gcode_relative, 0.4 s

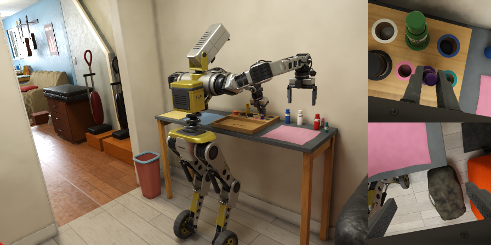R 207 -534 239, 0 0 -100, 0 -100 0, 110. L 448 -172 77, 42 0 -91, -1 -100 0, 21. Base. Camera -1152 -1114 598, 65 70 -29, 71 -70 -9

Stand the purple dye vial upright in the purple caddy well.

T2 G91 G1 X0.4 Y0.7 Z-7.6 A0.0 B0.0 C0.0 S18.2
